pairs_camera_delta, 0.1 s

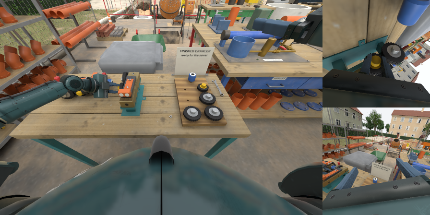R 276 -221 243, -35 -67 65, 86 -50 -5, 110. L -241 -105 599, 53 -4 84, -1 -100 -5, 26. Base. Head 0 50. Camera 1295, 0 -64 -77

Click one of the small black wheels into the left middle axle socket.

R: position x=+1 y=+0 z=+0 | L: position x=-2 y=-1 z=-1 rotation rx=+0.0 ry=+0.1 rz=+0.1 grip=-26
